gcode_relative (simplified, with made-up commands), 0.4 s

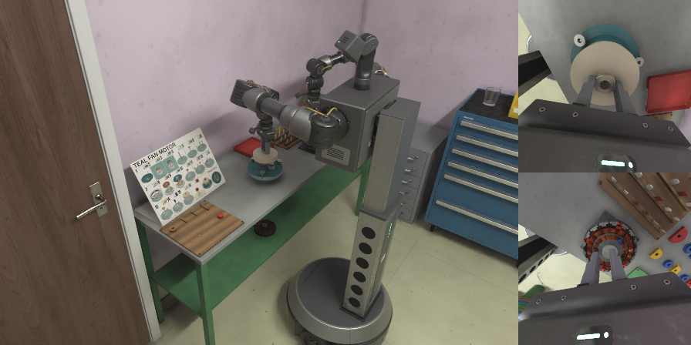R 448 -368 185, 0 1 -100, 73 -68 -1, 19. L 491 9 145, 0 0 -100, 89 -46 0, 35. Base. Camera -483 1387 1121, 49 -67 -55, -81 -59 0

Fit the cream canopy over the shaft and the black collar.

T2 G91 G1 X0.2 Y-0.1 Z-22.3 A0.0 B0.0 C0.0 S26.8
